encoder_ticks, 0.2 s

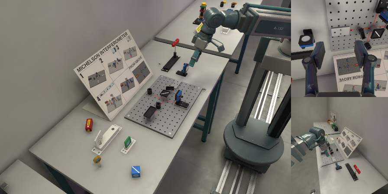R joints 52 101 10 9 0 -85 -144, 375 -424 173, 18 -23 -96, 98 4 17, 55. Torso joints 685. Base. Camera 1269 -128 800, -61 -41 -68, -52 86 -6
2644,3202,10,9,2047,1084,413,55,685,0,0,2048

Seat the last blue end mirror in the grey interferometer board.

2642,3201,10,10,2046,1084,415,55,685,-37,0,2049
